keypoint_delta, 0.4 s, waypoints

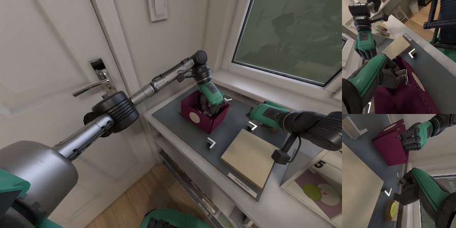R 314 366 291, 38 83 42, -61 -12 78, 12, tips 15 27 124, 15 65 125, 7 44 74, -10 40 66, -22 39 59. L 135 367 343, -3 100 -2, -63 0 77, 0, tips 15 -37 124, 18 -53 126, 7 -43 66, -10 -40 60, -21 -40 54. Base. Camera 456, -5 72 69, 100 6 0

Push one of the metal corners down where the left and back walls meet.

R493472467458488556460476542t500500500i500500500m500500500r500500501l500500500 L496435513507499466509494468t504487496i501514494m500499496r499499497l500498497 B500500500
